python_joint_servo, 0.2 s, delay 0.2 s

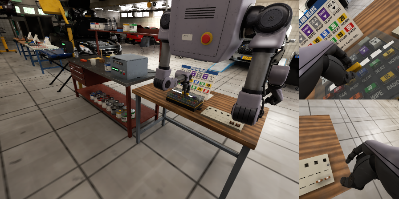R joints -14 6 134 0 -94 52, 355 -282 249, -1 39 -92, 72 -64 -28, 23, tips 15 20 124, 23 73 125, 5 43 74, -11 40 66, -27 38 59. L joints -11 0 103 3 -53 -3, 422 263 102, 3 -1 -100, -100 5 -3, 8, tips 15 -35 123, 21 -58 125, 5 -57 125, -12 -56 121, -29 -54 109. Torso joints 664. Base. Camera -675 -312 631, 65 61 -46, 70 -71 4
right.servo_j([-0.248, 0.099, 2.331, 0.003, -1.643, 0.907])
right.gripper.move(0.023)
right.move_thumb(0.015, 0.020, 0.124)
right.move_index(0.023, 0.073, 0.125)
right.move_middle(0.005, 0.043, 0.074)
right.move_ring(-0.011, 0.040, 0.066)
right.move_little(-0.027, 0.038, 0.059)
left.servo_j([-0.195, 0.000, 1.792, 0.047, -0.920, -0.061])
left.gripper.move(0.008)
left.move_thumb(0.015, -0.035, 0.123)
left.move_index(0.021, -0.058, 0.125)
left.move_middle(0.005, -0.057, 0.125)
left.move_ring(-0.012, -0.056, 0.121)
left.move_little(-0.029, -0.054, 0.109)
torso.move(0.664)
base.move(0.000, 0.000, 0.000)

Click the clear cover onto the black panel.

right.servo_j([-0.247, 0.101, 2.331, 0.004, -1.643, 0.908])
right.gripper.move(0.024)
right.move_thumb(0.015, 0.019, 0.124)
right.move_middle(0.005, 0.044, 0.075)
right.move_ring(-0.011, 0.040, 0.067)
right.move_little(-0.027, 0.038, 0.060)
left.servo_j([-0.192, -0.001, 1.763, 0.047, -0.894, -0.062])
left.gripper.move(0.000)
left.move_thumb(0.020, -0.072, 0.104)
left.move_index(0.019, -0.036, 0.115)
left.move_middle(0.005, -0.045, 0.120)
left.move_ring(-0.011, -0.051, 0.119)
